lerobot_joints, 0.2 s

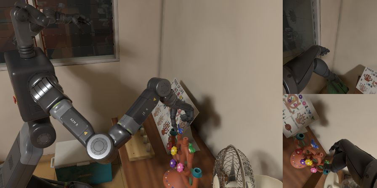R joints 35 63 -6 99 50 -89 2, 469 -513 341, -1 -26 -97, 100 -1 -1, 31, tips 15 15 124, 15 79 126, 6 43 74, -10 40 66, -21 39 60. L joints 28 87 20 136 68 -79 96, 384 333 576, 65 -39 -66, -70 -64 -31, 96, tips 15 12 123, 21 -106 124, 4 -106 125, -13 -107 122, -28 -104 102. Torso joints 366. Base. Camera -118 -1155 971, 45 75 -49, 86 -51 1
{"right_j1.pos": 35.0, "right_j2.pos": 63.2, "right_j3.pos": -5.9, "right_j4.pos": 99.1, "right_j5.pos": 50.2, "right_j6.pos": -88.9, "right_j7.pos": 2.5, "right_grip.pos": 32, "right_thumb_x.pos": 14.9, "right_thumb_y.pos": 15.0, "right_thumb_z.pos": 124.5, "right_index_x.pos": 14.9, "right_index_y.pos": 78.7, "right_index_z.pos": 125.7, "right_middle_x.pos": 6.5, "right_middle_y.pos": 43.2, "right_middle_z.pos": 73.8, "right_ring_x.pos": -9.8, "right_ring_y.pos": 40.5, "right_ring_z.pos": 65.7, "right_little_x.pos": -21.2, "right_little_y.pos": 38.9, "right_little_z.pos": 59.9, "left_j1.pos": 28.0, "left_j2.pos": 87.1, "left_j3.pos": 19.6, "left_j4.pos": 135.9, "left_j5.pos": 68.5, "left_j6.pos": -79.0, "left_j7.pos": 95.6, "left_grip.pos": 100, "left_thumb_x.pos": 15.0, "left_thumb_y.pos": 12.0, "left_thumb_z.pos": 123.1, "left_index_x.pos": 21.1, "left_index_y.pos": -105.6, "left_index_z.pos": 124.2, "left_middle_x.pos": 3.9, "left_middle_y.pos": -106.2, "left_middle_z.pos": 125.3, "left_ring_x.pos": -12.6, "left_ring_y.pos": -106.9, "left_ring_z.pos": 121.5, "left_little_x.pos": -28.1, "left_little_y.pos": -104.4, "left_little_z.pos": 102.2, "t1.pos": 366.1, "forward.pos": 0.0, "left.pos": 0.0, "turn_left.pos": 0.0}

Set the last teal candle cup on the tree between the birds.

{"right_j1.pos": 35.6, "right_j2.pos": 60.7, "right_j3.pos": -8.3, "right_j4.pos": 105.1, "right_j5.pos": 51.7, "right_j6.pos": -88.4, "right_j7.pos": -0.1, "right_grip.pos": 32, "right_thumb_x.pos": 14.9, "right_thumb_y.pos": 14.8, "right_thumb_z.pos": 124.5, "right_index_x.pos": 15.0, "right_index_y.pos": 78.9, "right_index_z.pos": 125.7, "right_middle_x.pos": 6.5, "right_middle_y.pos": 43.6, "right_middle_z.pos": 73.1, "right_ring_x.pos": -9.9, "right_ring_y.pos": 40.8, "right_ring_z.pos": 65.0, "right_little_x.pos": -20.9, "right_little_y.pos": 38.8, "right_little_z.pos": 60.0, "left_j1.pos": 28.0, "left_j2.pos": 87.0, "left_j3.pos": 19.6, "left_j4.pos": 135.9, "left_j5.pos": 68.5, "left_j6.pos": -79.0, "left_j7.pos": 95.5, "left_grip.pos": 100, "left_thumb_x.pos": 15.0, "left_thumb_y.pos": 11.9, "left_thumb_z.pos": 123.1, "left_index_x.pos": 21.1, "left_index_y.pos": -105.6, "left_index_z.pos": 124.2, "left_middle_x.pos": 3.9, "left_middle_y.pos": -106.2, "left_middle_z.pos": 125.3, "left_ring_x.pos": -12.6, "left_ring_y.pos": -106.9, "left_ring_z.pos": 121.5, "left_little_x.pos": -28.1, "left_little_y.pos": -104.4, "left_little_z.pos": 102.2, "t1.pos": 366.1, "forward.pos": 0.0, "left.pos": 0.1, "turn_left.pos": 0.0}
